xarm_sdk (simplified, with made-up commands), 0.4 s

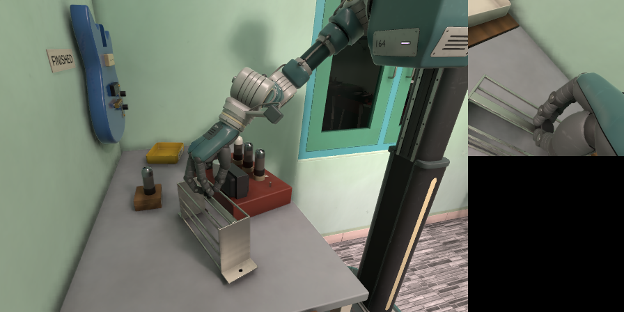R 568 116 946, 0 0 -100, 96 29 0, 7, tips 15 36 124, 23 52 125, 5 66 125, -10 43 56, -22 42 51. Base. Camera 621 573 1220, -20 -89 -40, -98 22 0
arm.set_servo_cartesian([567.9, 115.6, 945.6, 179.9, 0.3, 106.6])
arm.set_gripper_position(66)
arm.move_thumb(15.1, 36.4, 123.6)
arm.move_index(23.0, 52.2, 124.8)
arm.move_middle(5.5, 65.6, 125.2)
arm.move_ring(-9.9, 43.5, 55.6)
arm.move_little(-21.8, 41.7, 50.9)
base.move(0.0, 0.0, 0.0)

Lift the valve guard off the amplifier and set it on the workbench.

arm.set_servo_cartesian([567.5, 116.0, 933.5, 179.8, 0.3, 106.6])
arm.set_gripper_position(3)
arm.move_thumb(16.2, 53.4, 117.4)
arm.move_index(21.9, 47.4, 122.9)
arm.move_middle(5.5, 52.7, 119.4)
arm.move_ring(-10.0, 43.7, 55.4)
arm.move_little(-21.5, 41.7, 51.0)
base.move(-0.1, -0.1, 0.0)
